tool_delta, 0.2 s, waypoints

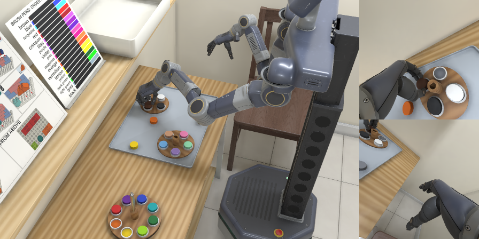R 211 1239 1747, 0 100 0, -95 0 31, 96, tips 15 -12 123, 21 106 124, 4 106 125, -13 107 122, -28 104 102. L -147 1311 1467, 0 100 0, 100 0 -5, 27, tips 15 -25 124, 24 -67 125, 6 -67 125, -10 -42 56, -22 -41 51. Base. Camera 1357, 0 70 72, 100 0 0

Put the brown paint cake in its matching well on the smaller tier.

R500500500 L500500500500500500485t500490498i500505499m500505499r500498499l501501501 B500500500
